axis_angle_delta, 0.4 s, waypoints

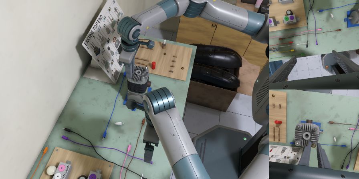R 687 59 1044, 0 0 -100, 3 100 0, 20. L 505 376 1100, 0 0 -100, 1 -100 0, 128. Base. Camera 466 737 1924, 16 -55 -82, -96 -29 0

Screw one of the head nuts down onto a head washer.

right position: 0.0 0.0 -0.1; rotation: -0.01 0.01 1.00 8.7; gripper: 0.0
left position: 0.0 0.0 0.0
base: 0.0 0.0 0.0
